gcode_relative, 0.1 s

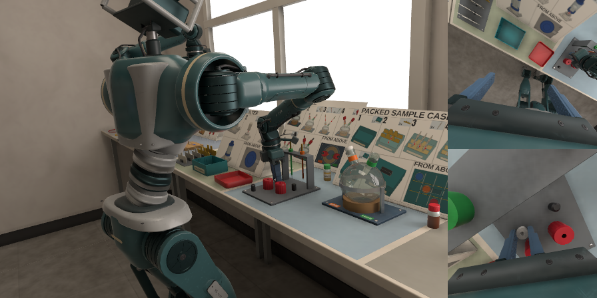R 456 -32 35, 10 -5 -99, -51 -86 -1, 23. L 359 258 379, 0 0 -100, 7 -100 0, 110. Base. Camera -470 -842 448, 63 74 -23, 75 -66 -9

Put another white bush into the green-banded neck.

T1 G91 G1 X0.0 Y0.0 Z9.5 A0.0 B0.0 C0.0 S0.2
